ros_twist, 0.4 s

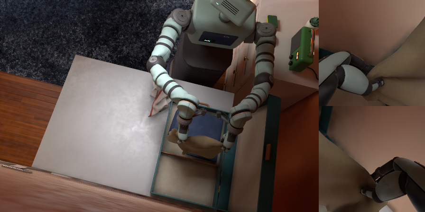R 697 -124 345, 0 0 -100, 100 -5 0, 1, tips 17 32 104, 18 48 106, 2 44 104. L 704 69 345, 0 1 -100, -100 5 0, 1, tips 20 -35 103, 18 -50 105, 3 -47 104. Base. Camera 950 -272 1495, -32 2 -95, -12 99 7

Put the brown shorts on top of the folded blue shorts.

right_twist: {linear: {x: 0.004, y: 0.038, z: -0.022}, angular: {x: -0.01, y: -0.01, z: -0.19}}
right_gripper: {position: 0.000}
right_thumb: {thumb_x: 0.000, thumb_y: 0.000, thumb_z: 0.000}
right_index: {index_x: 0.000, index_y: 0.000, index_z: 0.000}
right_middle: {middle_x: 0.000, middle_y: 0.000, middle_z: 0.000}
left_twist: {linear: {x: 0.041, y: 0.038, z: -0.021}, angular: {x: 0.00, y: 0.01, z: -0.19}}
left_gripper: {position: 0.000}
left_thumb: {thumb_x: 0.000, thumb_y: 0.000, thumb_z: 0.000}
left_index: {index_x: 0.000, index_y: 0.000, index_z: 0.000}
left_middle: {middle_x: 0.000, middle_y: 0.000, middle_z: 0.000}
cmd_vel: {linear: {x: 0.000, y: 0.000}, angular: {z: 0.000}}
